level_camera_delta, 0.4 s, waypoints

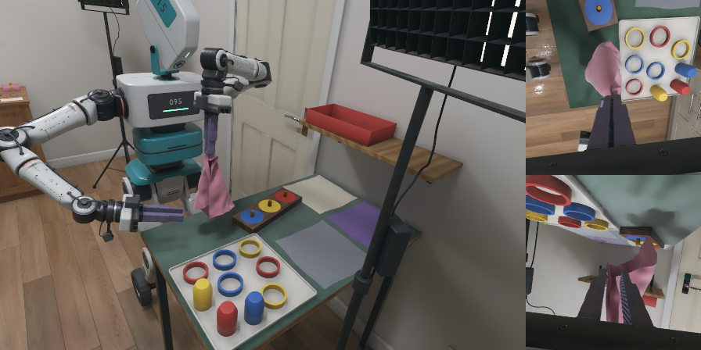R -219 580 766, 93 22 31, -31 0 95, 22. L -133 382 836, -2 98 -20, 67 -13 -73, 3. Base. Camera 723, 4 48 88, 100 -8 0

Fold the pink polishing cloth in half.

R550504497500482500500 L500500500500500500502 B500500500
